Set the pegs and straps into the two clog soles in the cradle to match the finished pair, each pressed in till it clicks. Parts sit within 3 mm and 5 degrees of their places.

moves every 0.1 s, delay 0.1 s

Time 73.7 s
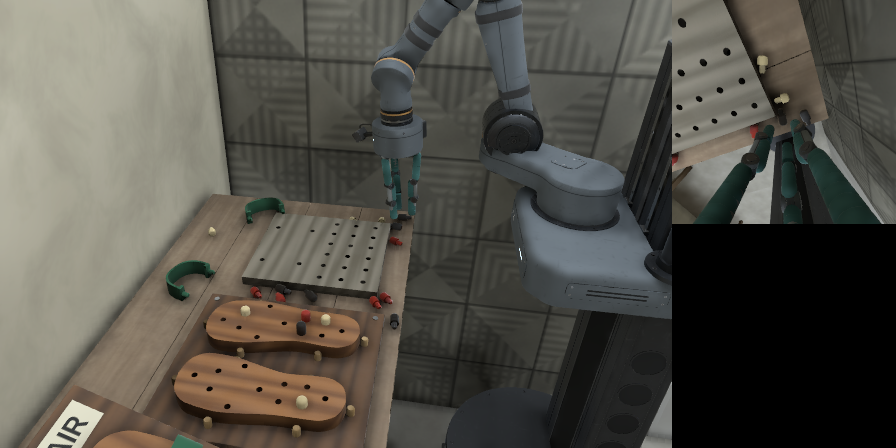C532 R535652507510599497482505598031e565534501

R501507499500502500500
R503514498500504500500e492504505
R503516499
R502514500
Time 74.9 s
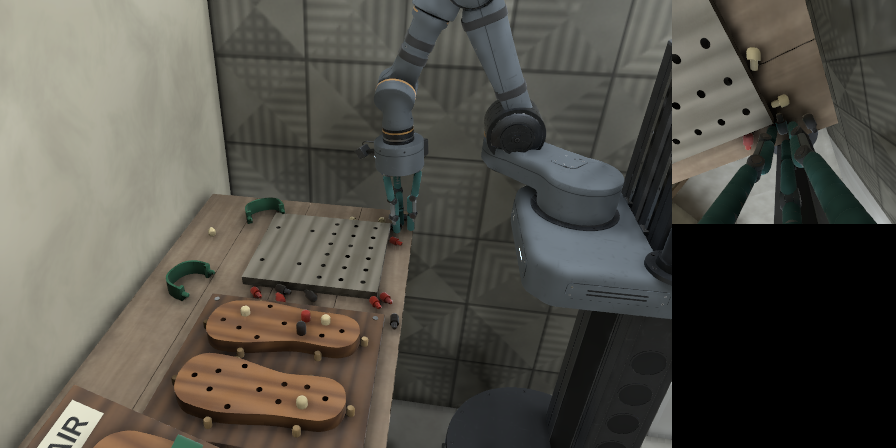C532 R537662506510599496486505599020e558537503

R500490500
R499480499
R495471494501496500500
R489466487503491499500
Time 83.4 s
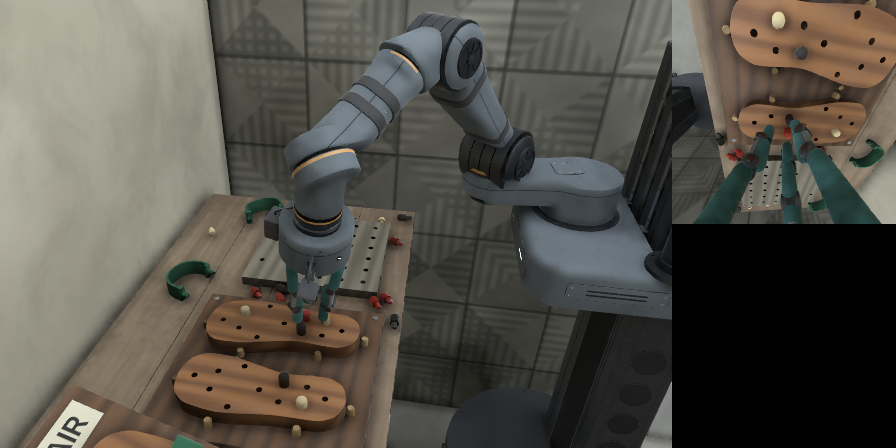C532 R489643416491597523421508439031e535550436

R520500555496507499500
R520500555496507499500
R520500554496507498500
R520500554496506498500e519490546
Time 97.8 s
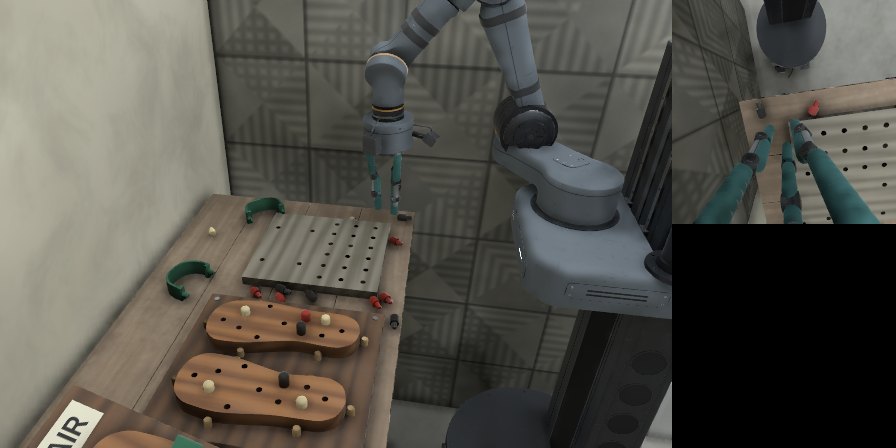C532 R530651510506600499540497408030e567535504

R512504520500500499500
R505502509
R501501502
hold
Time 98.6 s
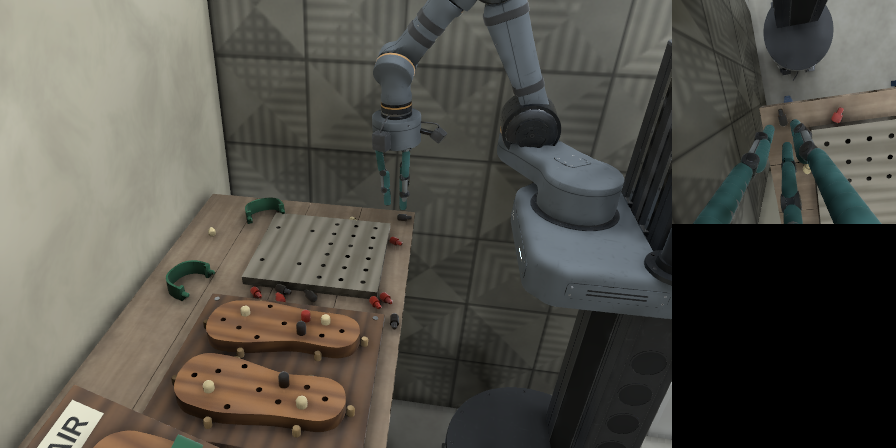C532 R535652517507600499540496408030e569536509

R501523499e487510504
R501518499
R501509500
R500502500500500500487
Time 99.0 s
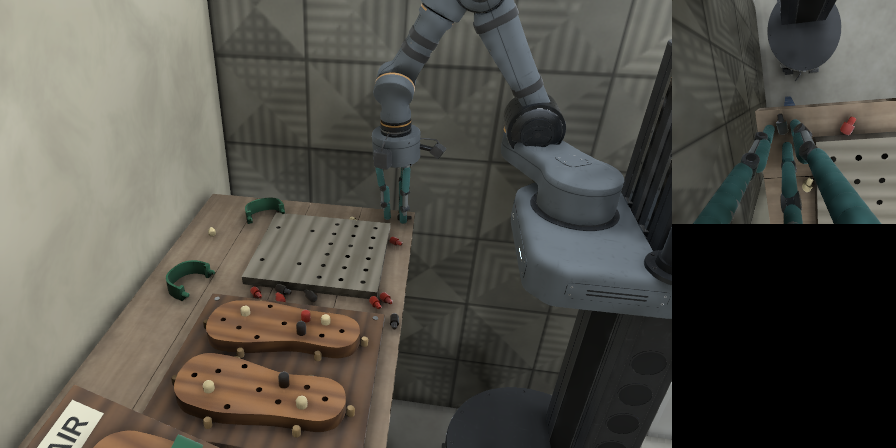C532 R535661517507600500545497411030e563540510

R500500500
hold
hold
R500498499
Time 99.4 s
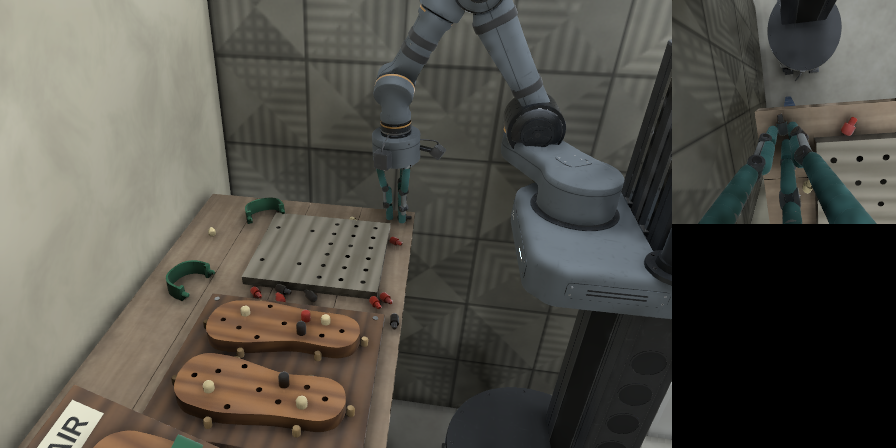C532 R535662517507600500545497411020e563540510

R499487499
R497475496501503500500
R490467484503511500500
R481466471506519500500
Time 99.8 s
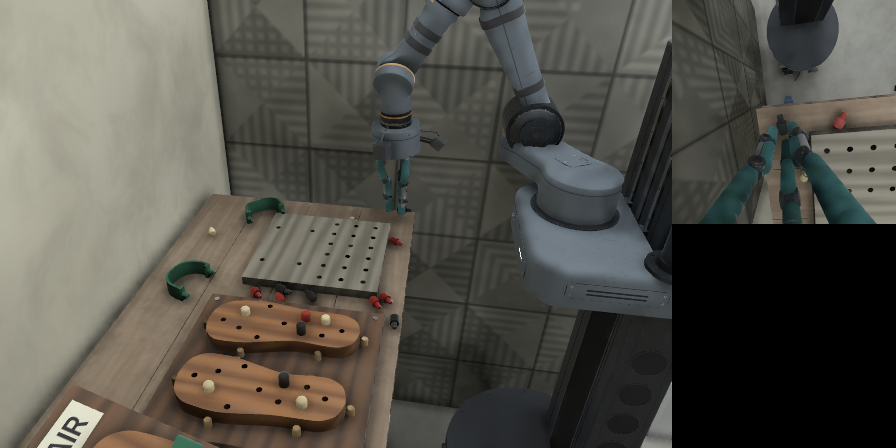C532 R534654515507600501542498409019e567537509

R472477460508526500500
R468491454510531500500
R466499450511534501500
R466501450511533503500
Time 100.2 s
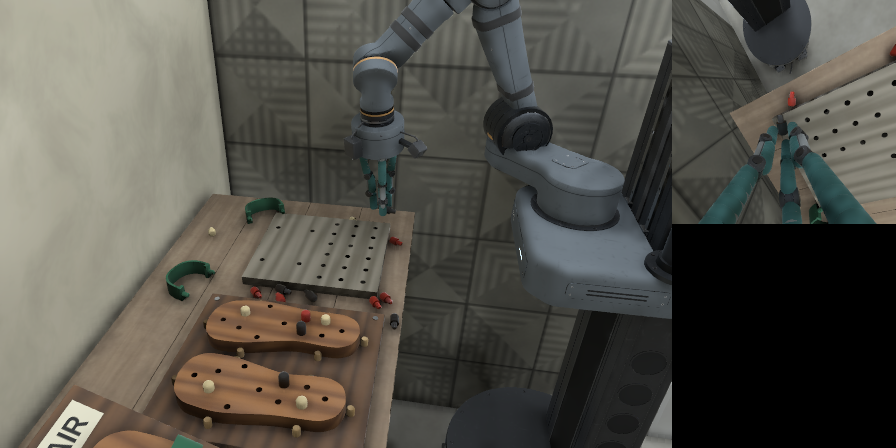C532 R522646498509599511503511401019e563535497

R466500450511533505500
R467500451511533506500
R467501451511533506500
R467501451511533507500
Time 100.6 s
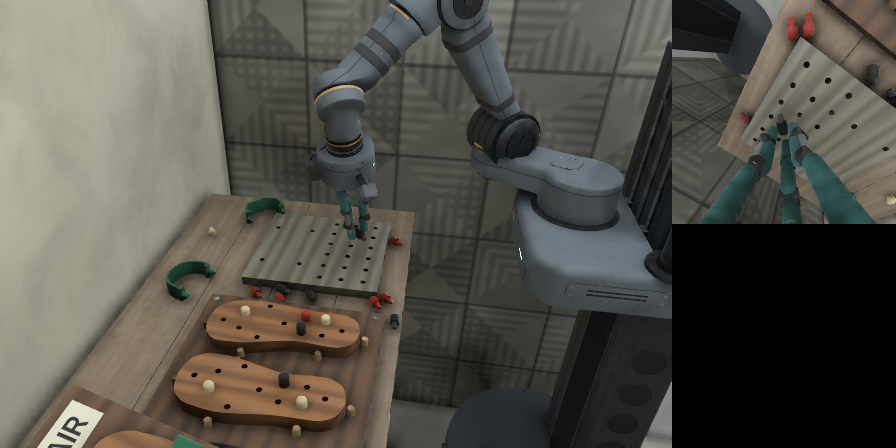C532 R509646479511597521460524412019e546540479

R467501451512532509500
R467501451512531510500
R467501451512531511500
R468502453512530511500
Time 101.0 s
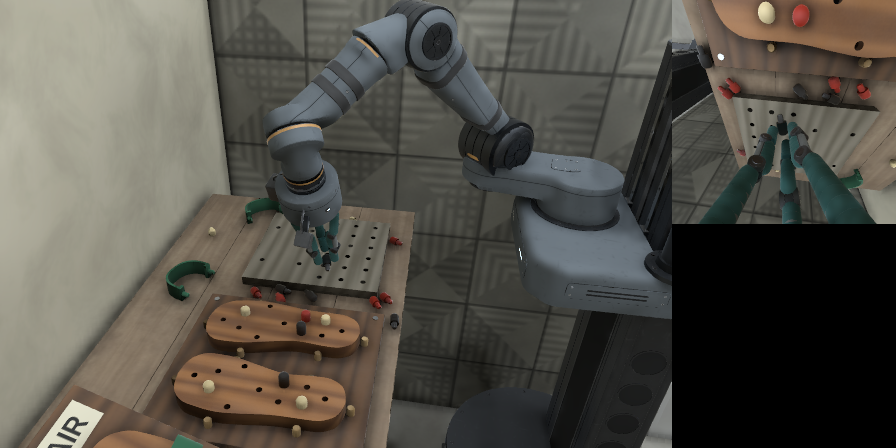C532 R493647455514593534417530452019e530550458

R474507461510524510500
R480512472507517508500
R489515486504509505500
R495516496
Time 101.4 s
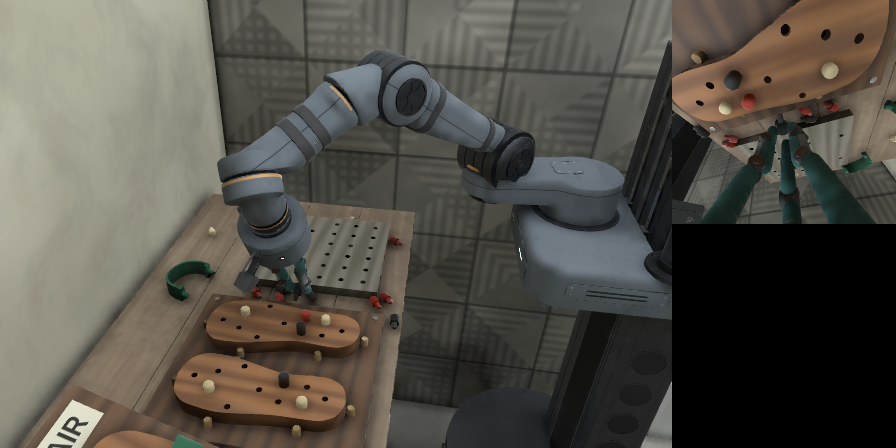C532 R482650440515590542404523486019e519563439

R499510501
R500503501
hold
R500500500
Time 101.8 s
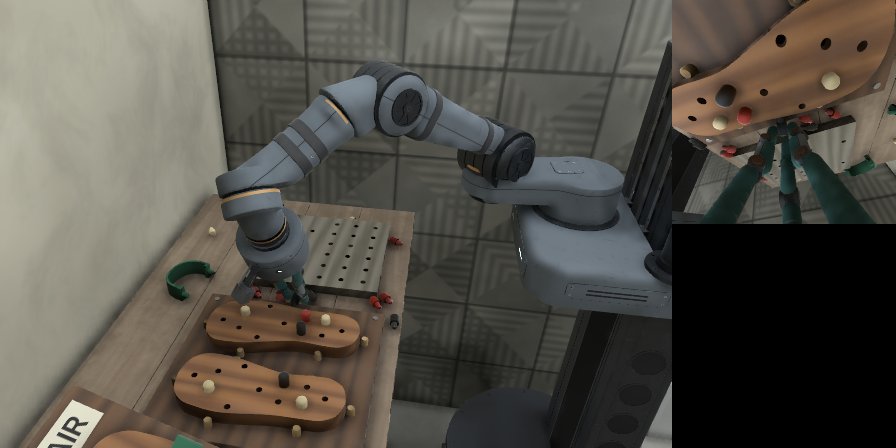C532 R482654439515589542403522487019e518566437

hold
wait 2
R498499497
R497497495499500501500
R498495495497500501500
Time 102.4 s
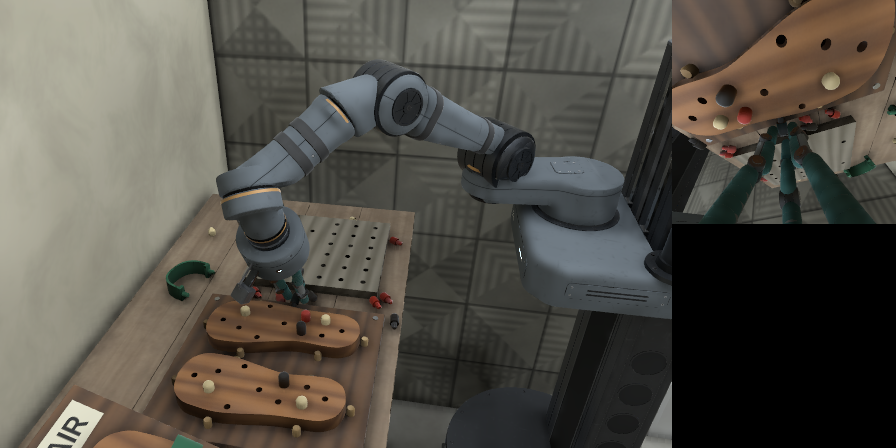C532 R482654439514590542403522486019e518566437

R499494496494500502500e505493512
R499494496490500503500e508489520
R499495496488500504500
R498496496488500504500
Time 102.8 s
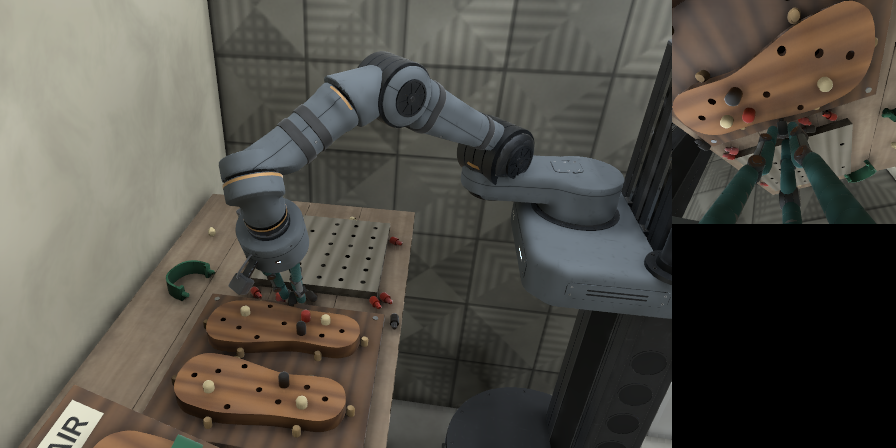C532 R481651437511593534403518484020e520563441

R498496495489500504500
R499492498493500502500
R499487499497498500500
R492487497499490500500
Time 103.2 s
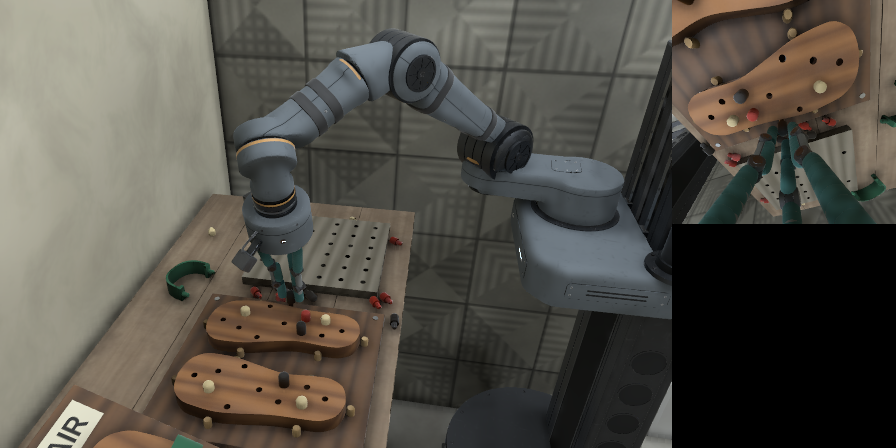C532 R480649436506598520402510482020e524558449

R484489495499479501500
R475491491500467502500
R469492488500458503500
R468496488502454503500
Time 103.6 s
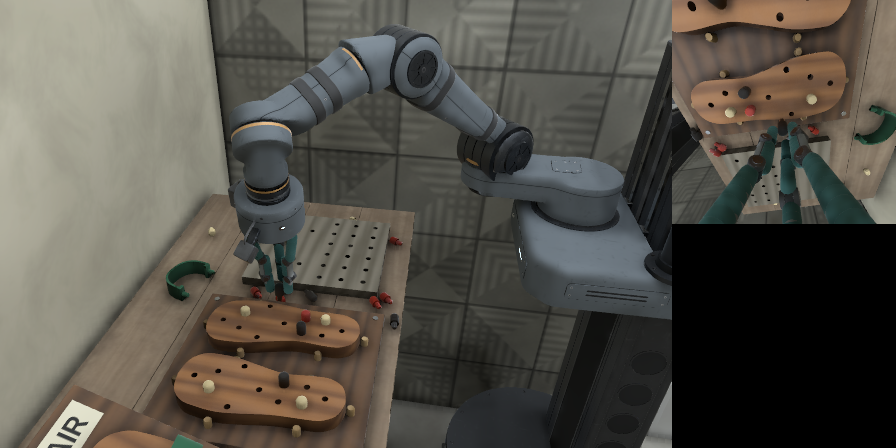C532 R474644433499598519412508454019e524557448

R468499489504453503500
R467502488505456503500
R468506487506461503500
R473508489505472502500
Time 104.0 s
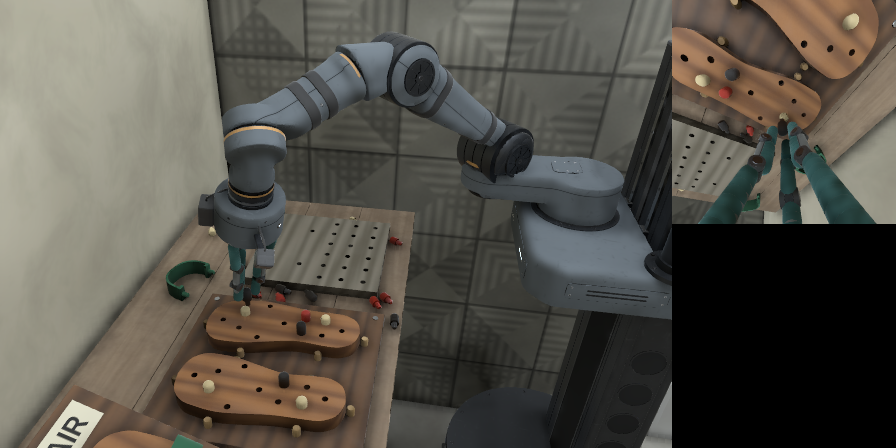C532 R460643428483597518460510409019e522559444

R480508493503483502500
R489505497501492501500
hold
hold
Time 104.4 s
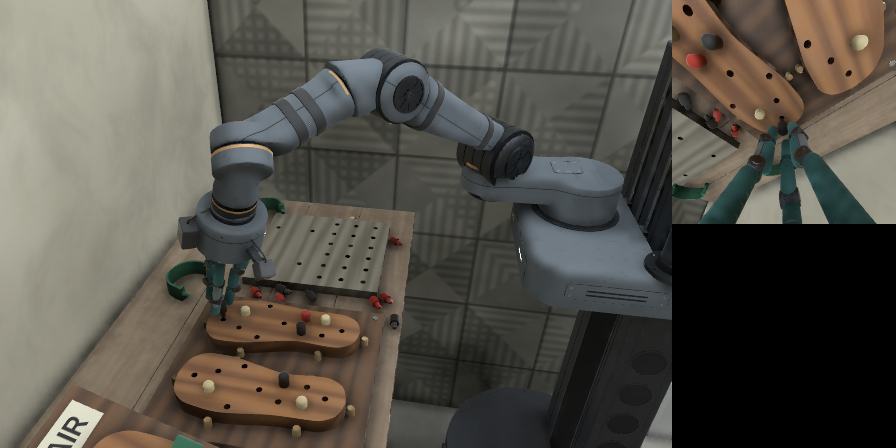C532 R451646425476595517488514402019e519563441

hold
hold
R501502500500500500495
R501505499
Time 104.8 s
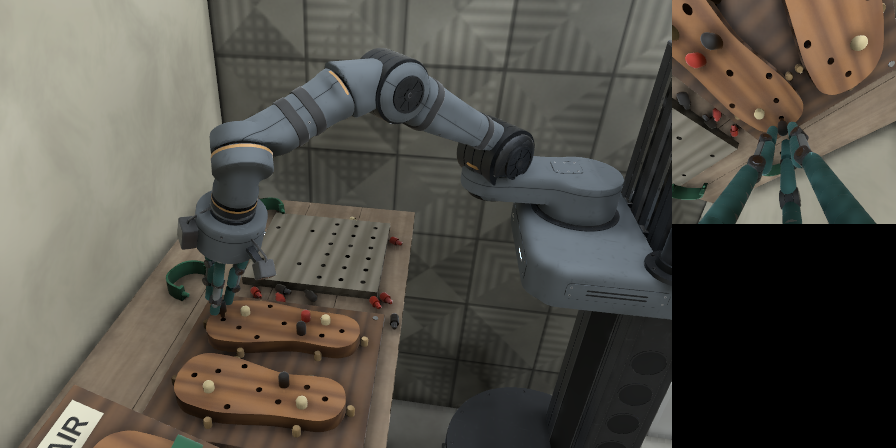C532 R451646425475595517489514402019e519563442

R499506501
R498506502
R499504502
R501503500
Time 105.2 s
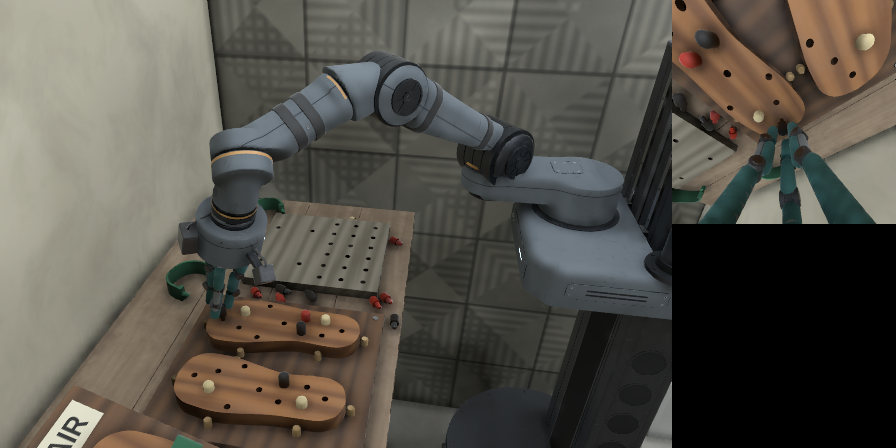C532 R451649426476596517489514402019e518564442

hold
hold
hold
R500505499499500499492
R500509499
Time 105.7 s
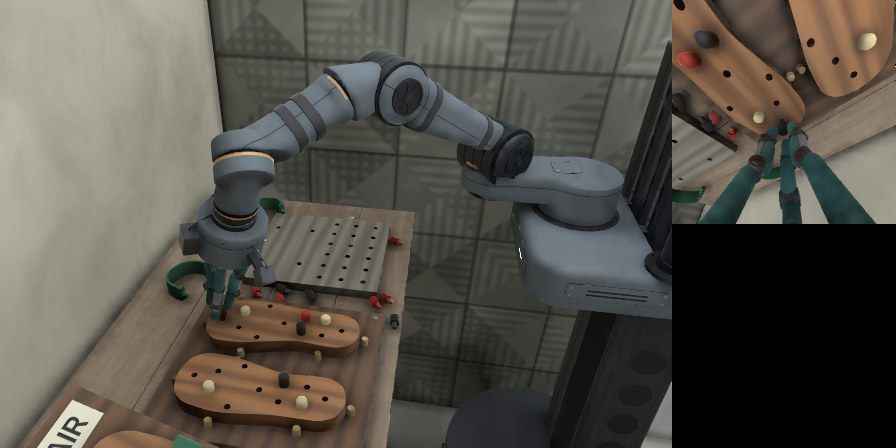C532 R451649426475595517489514402019e519564442

R500511499
R500511499500500500500
hold
hold
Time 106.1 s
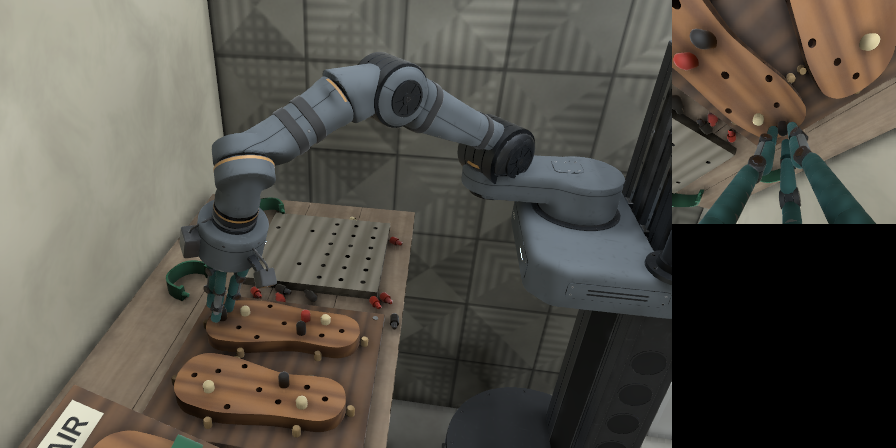C532 R451651425475595516489514402019e518565442

hold
R500503500500500500500
R500501500500500500510
R500500500500500500509
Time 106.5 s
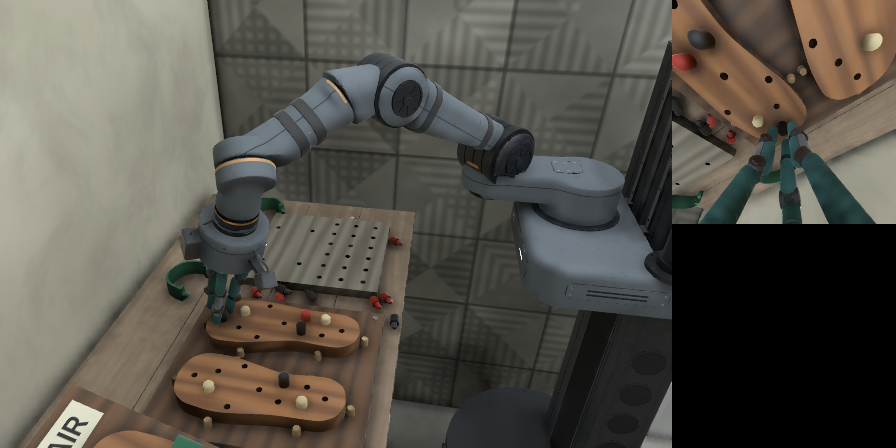C532 R451651425475595516489514402019e518565442

hold
hold
R500498500
R500490500
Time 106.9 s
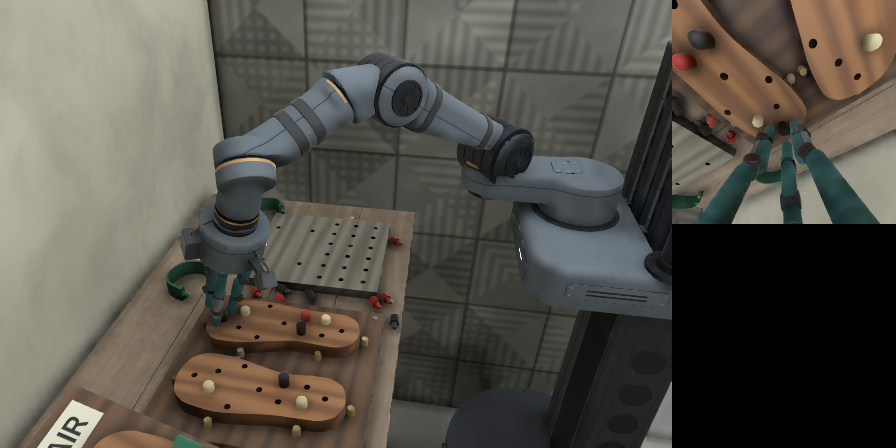C532 R451651425475595516489514402028e518565442

R499482503500502500500
R497481517497510502500
R494486533493519504503
R491492548489526505500
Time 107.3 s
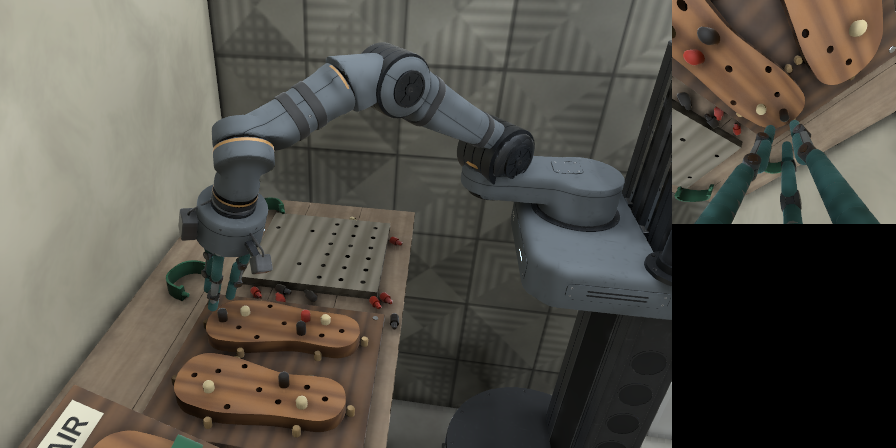C532 R450644430474595516478510403028e519562444

R490497555488530505500e501495544
R489500556487532505500
R489500555487532505500
R490500555488532505500
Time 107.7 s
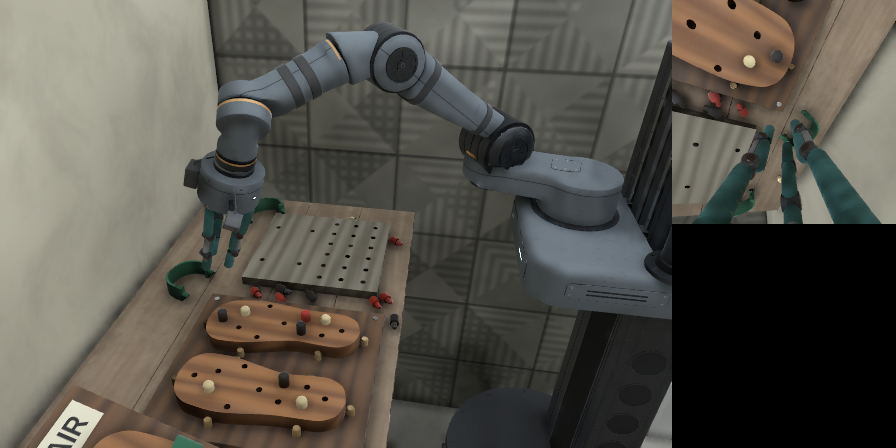C532 R446643450473596511442493418031e520559462

R490500556487532504500
R490502555487531504500
R489504555488529503500
R490508551490525502500
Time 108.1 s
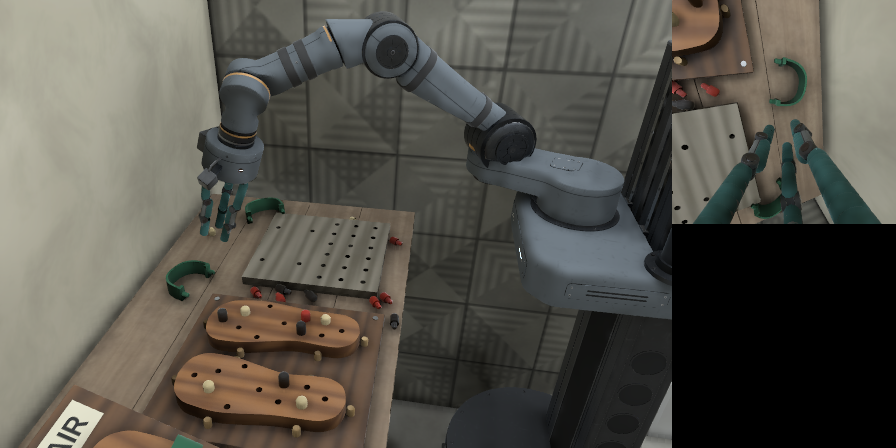C532 R442644478471595506411475463031e520558479

R491511549491522502500
R492515545493518502500
R492516541494514502500
R494514530496510501500
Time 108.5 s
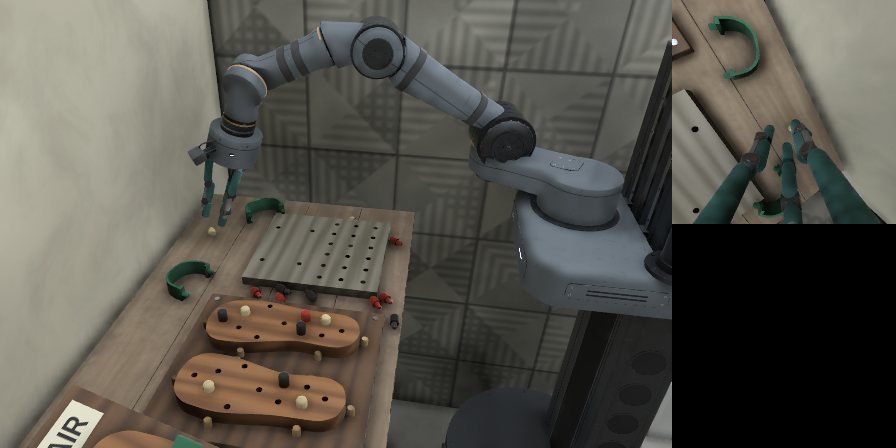C532 R438649498470595503405470496031e518563492

R496510520498506501500
R498505509
R499502503500501500500
R500500500
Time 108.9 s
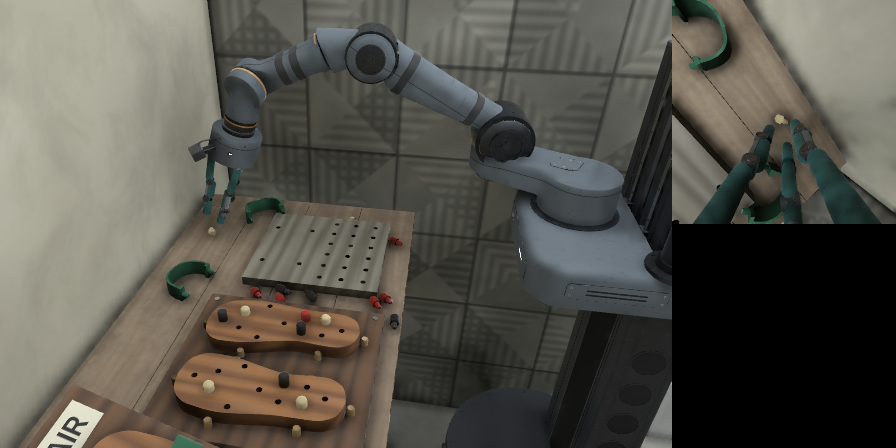C532 R437653506469595502405469504031e516567497

hold
hold
hold
R498504493499504496500
R495508487498509492500
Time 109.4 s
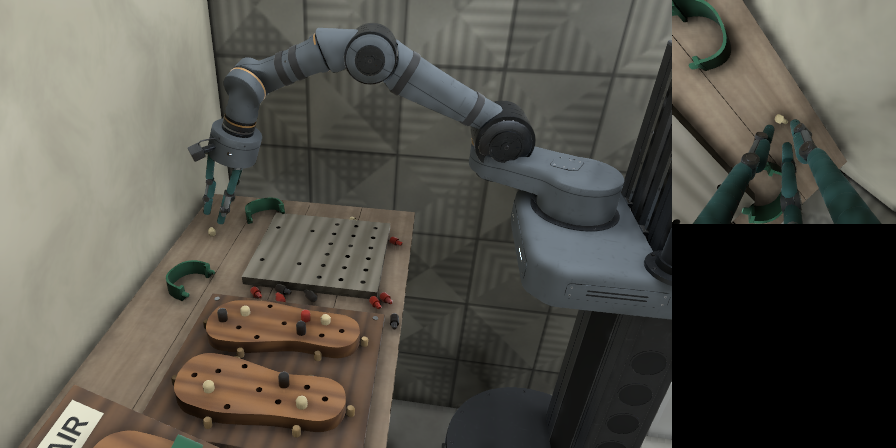C532 R437653506469595502405469505031e516567497

R493514484498511491500
R494518486498510492500
R496517493499506495500
R498513498
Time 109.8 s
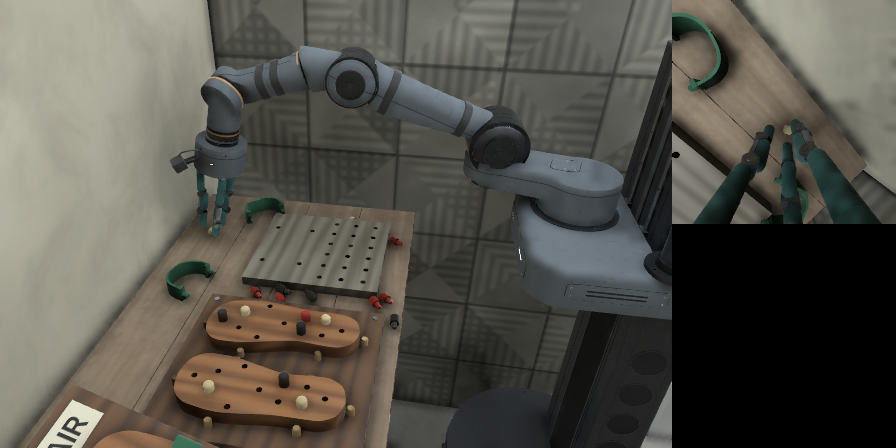C532 R434658500481598502404481519031e506578491

R499507500
R500502500500500500486
hold
hold
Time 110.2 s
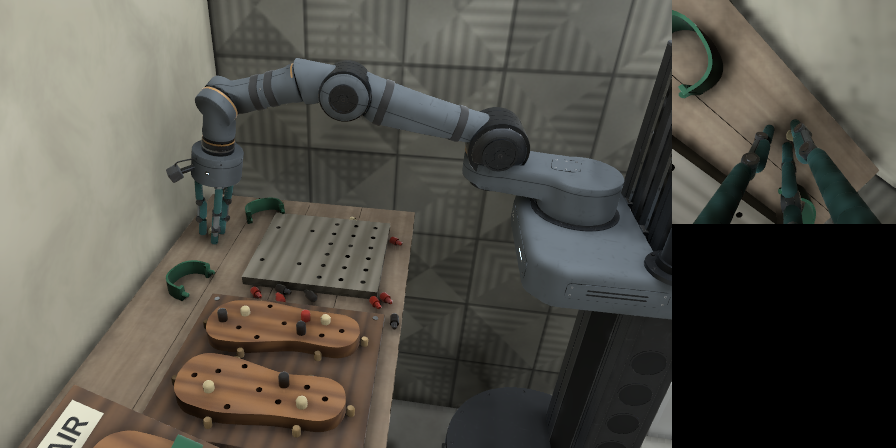C532 R434662500483598502404483521031e504582490

hold
hold
hold
R500498500
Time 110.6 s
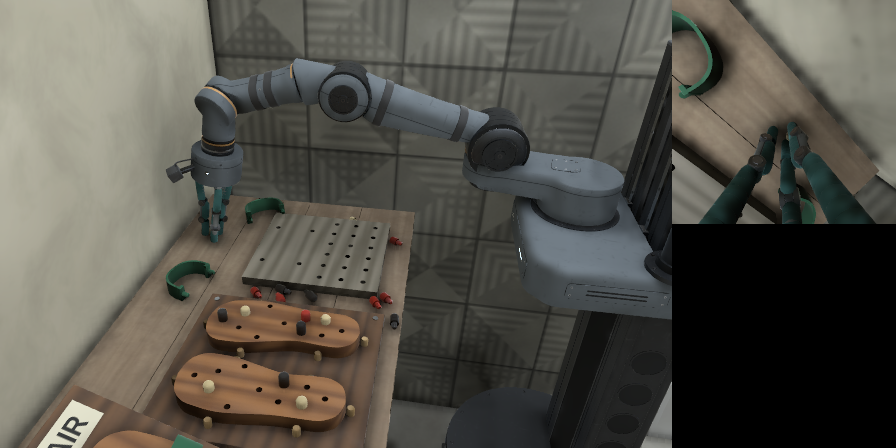C532 R434662500483599502404483521019e504582490

R500490500
R500484500
R500488500
hold
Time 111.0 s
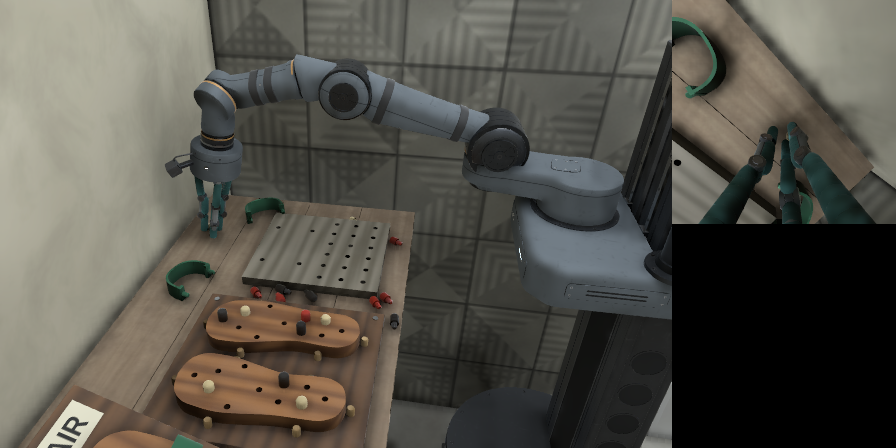C532 R434659500483598502404483521019e505580490

hold
R500500500
R502498499500498500500
R510495494500490499500
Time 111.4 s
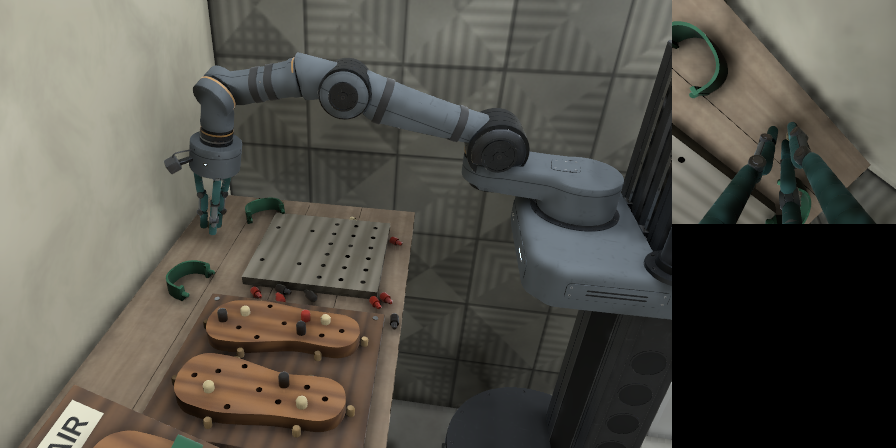C532 R434657500483599502404483521019e505580490

R522492488501479498500
R535489481501465498500e526465506
R546490475500455498500
R551494474499451498500
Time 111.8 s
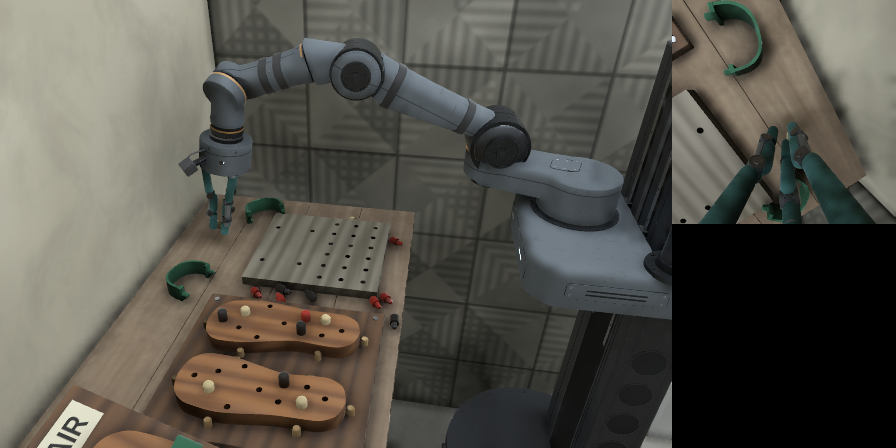C532 R442654494485599499402485490019e511570491

R550498473499450498500
R547500473498452499500
R542503476497457500500
R529509485498471500500
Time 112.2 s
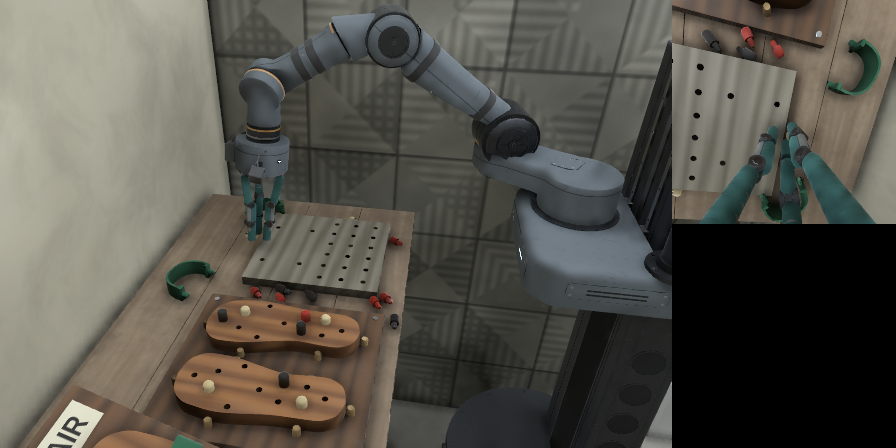C532 R463652483490599489433485427019e525557492

R514515492499486500500
R504512497499495499500
R501505499499499499511
hold
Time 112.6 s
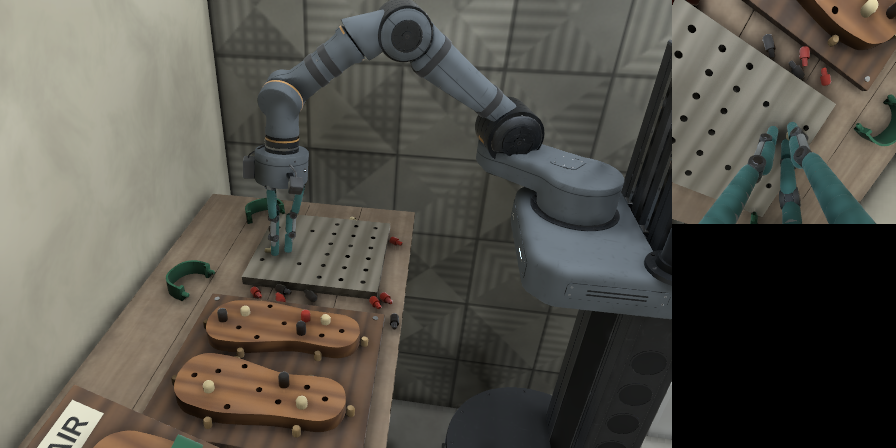C532 R471657478493599485457484411019e528556492

hold
hold
hold
hold
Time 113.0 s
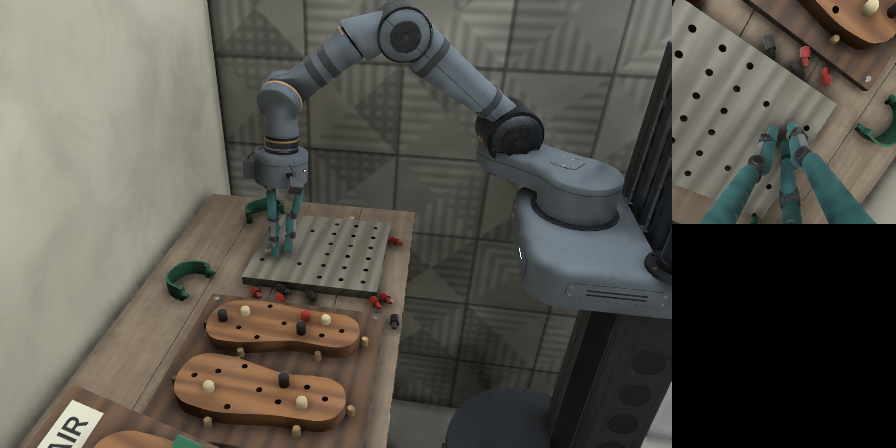C532 R472657478494599484457483411019e528556492

hold
hold
R500498500
R500490500
